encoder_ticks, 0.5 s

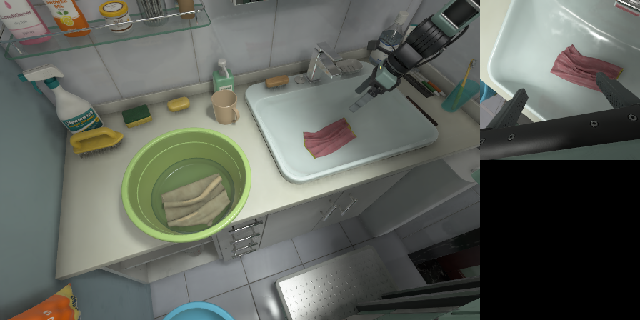R joints 12 39 14 125 61 16 78, 658 -33 978, 15 39 -91, 69 -70 -18, 110. Torso joints 798. Camera 222 498 1511, 52 -17 -84, -31 -95 0
2180,2495,2207,3465,2740,2234,2933,110,798

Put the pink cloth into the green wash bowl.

2394,2743,2532,3481,2699,1746,3060,110,799
